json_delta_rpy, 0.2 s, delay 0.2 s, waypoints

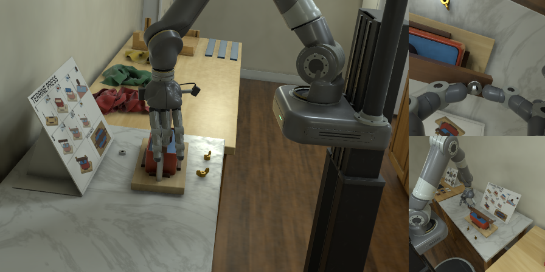R 486 110 993, -7 -1 -100, -19 98 0, 19, tips 0 -25 158, 30 100 173, 0 17 160, -30 101 173. Base. Camera 500 1676 1654, -7 -92 -38, -99 4 11

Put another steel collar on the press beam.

{"arm": {"position": {"x": -0.2, "y": -0.3, "z": -0.5}, "rotation": {"roll": -0.3, "pitch": 0.2, "yaw": -0.4}, "grip": 0.26, "thumb": {"thumb_x": 0.0, "thumb_y": -8.6, "thumb_z": 0.0}, "index": {"index_x": 0.0, "index_y": 22.3, "index_z": -14.8}, "middle": {"middle_x": 0.0, "middle_y": 13.1, "middle_z": 0.0}, "ring": {"ring_x": 0.0, "ring_y": 21.4, "ring_z": -14.9}}, "base": {"forward": 0.6, "left": 0.0, "turn_left": 0.0}}
